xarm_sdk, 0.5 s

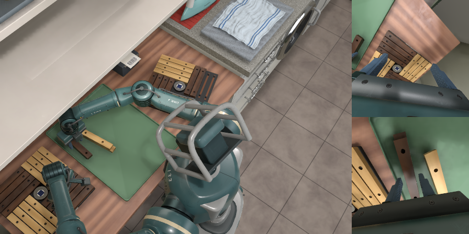R 583 -20 895, 1 0 -100, -29 -96 0, 42. L 433 234 1057, 0 1 -100, -22 97 1, 110. Base. Camera -28 534 2399, 16 -49 -86, -91 -41 6
right.set_servo_cartesian([582.6, -20.2, 895.0, 179.9, -0.3, -16.8])
right.set_gripper_position(324)
left.set_servo_cartesian([432.9, 234.3, 1057.4, 179.7, 0.0, -167.0])
left.set_gripper_position(850)
base.move(0.0, 0.0, 0.0)

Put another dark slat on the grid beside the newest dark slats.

right.set_servo_cartesian([582.3, -20.2, 888.7, 180.0, -0.4, -16.8])
left.set_servo_cartesian([432.8, 234.2, 1057.5, 179.7, 0.0, -167.0])
base.move(0.0, 0.1, 0.0)
